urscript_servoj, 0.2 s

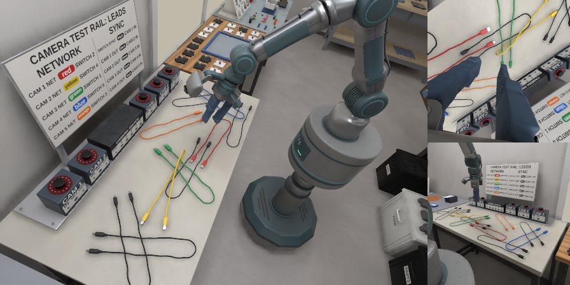R joints -6 29 100 9 32 69, 659 89 223, 31 12 -94, 88 33 34, 34. Torso joints 203. Base. Camera 770 744 842, -16 -65 -74, -98 4 17
servoj([-0.1084, 0.5140, 1.7368, 0.1570, 0.5600, 1.2052])
rq_move(159)
set_torso([0.203])
set_base([0.000, 0.000, 0.0000])

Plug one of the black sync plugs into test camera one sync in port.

servoj([-0.1195, 0.5218, 1.7340, 0.1561, 0.5506, 1.2139])
set_base([0.000, 0.000, 0.0002])
